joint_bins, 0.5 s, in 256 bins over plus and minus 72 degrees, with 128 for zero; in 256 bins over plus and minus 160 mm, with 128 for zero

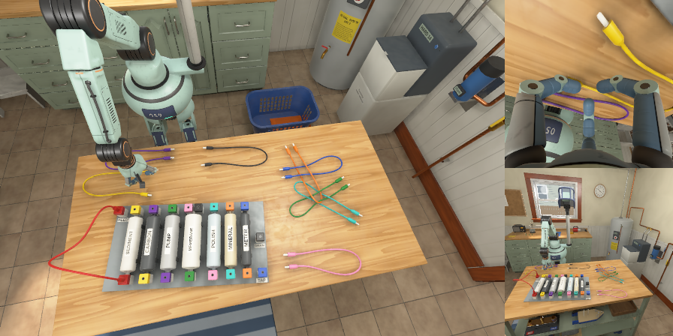R joints 7 33 111 -3 38 92, 416 -64 46, -14 -3 -99, -11 -99 4, 26, tips 0 -21 132, 18 11 133, -18 10 133. Torso joints 304. Base. Camera 884 261 937, -42 12 -90, 18 98 4

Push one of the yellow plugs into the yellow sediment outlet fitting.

132 127 127 138 128 167 47 128 128 128 128 128 128 128 128 128 128 128 128 128
